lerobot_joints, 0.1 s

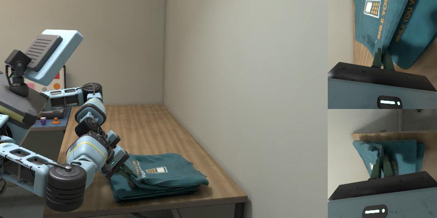R joints 110 45 -86 130 36 -83 -9, 535 -149 892, 72 8 -69, -69 -7 -72, 8. L joints 129 17 -106 119 46 -91 22, 522 41 893, 73 7 -68, -68 -6 -73, 8. Torso joints 348. Base. Camera 397 -1246 1425, 22 95 -24, 98 -22 3
{"right_j1.pos": 109.9, "right_j2.pos": 45.2, "right_j3.pos": -86.3, "right_j4.pos": 129.8, "right_j5.pos": 35.8, "right_j6.pos": -82.7, "right_j7.pos": -9.4, "right_grip.pos": 7, "left_j1.pos": 128.9, "left_j2.pos": 17.2, "left_j3.pos": -105.6, "left_j4.pos": 119.4, "left_j5.pos": 45.7, "left_j6.pos": -91.3, "left_j7.pos": 22.3, "left_grip.pos": 7, "t1.pos": 348.2, "forward.pos": 0.0, "left.pos": 0.0, "turn_left.pos": 0.0}

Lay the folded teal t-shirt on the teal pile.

{"right_j1.pos": 109.4, "right_j2.pos": 45.3, "right_j3.pos": -86.5, "right_j4.pos": 130.4, "right_j5.pos": 35.3, "right_j6.pos": -83.0, "right_j7.pos": -8.9, "right_grip.pos": 4, "left_j1.pos": 128.4, "left_j2.pos": 17.1, "left_j3.pos": -105.8, "left_j4.pos": 119.7, "left_j5.pos": 45.4, "left_j6.pos": -91.6, "left_j7.pos": 22.8, "left_grip.pos": 6, "t1.pos": 348.2, "forward.pos": 0.0, "left.pos": 0.1, "turn_left.pos": 0.0}
